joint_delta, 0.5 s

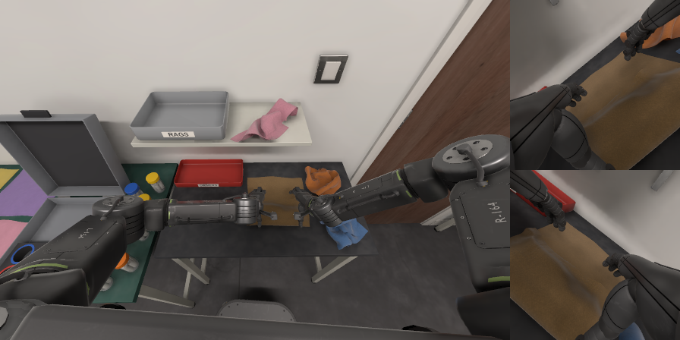R joints 87 31 -144 104 2 -37 133, 472 -129 56, -3 17 -98, 99 17 0, 81, tips 13 -29 91, 18 107 92, 3 109 92, -10 106 92, -25 102 74. L joints 49 25 -92 98 12 -62 91, 465 -3 55, -1 -17 -99, -100 7 0, 81, tips 13 29 91, 18 -108 91, 3 -109 92, -11 -107 92, -24 -101 75. Torso joints 843. Base. Camera 130 4 708, 63 4 -78, 6 -100 0

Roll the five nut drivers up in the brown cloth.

R441520551470496501453500t500511508i500491507m500490508r500493505l501495505 L485491494471481523508500t500489508i500510508m500509508r500509506l501507506 B500500500
